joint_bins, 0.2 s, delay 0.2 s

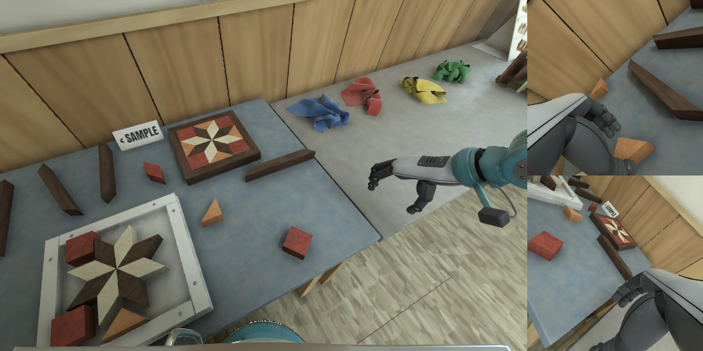R joints 56 83 -62 128 79 -46 -1, 401 -279 102, 0 0 -100, 71 71 0, 71, tips 15 3 124, 21 90 126, 4 90 126. L joints -23 43 58 93 52 -69 -4, 274 693 46, 0 0 -100, -83 -55 0, 45, tips 15 -16 124, 21 -77 125, 4 -76 125. Torso joints 310. Base. Camera 142 0 518, 61 0 -80, 0 -100 0

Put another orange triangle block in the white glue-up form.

128 128 128 128 128 128 128 190 128 128 128 128 128 128 128 128 128 129 128 127 127 128 129 128 84 128 126 128 128 130 128 128 131 128 128 128 128 128
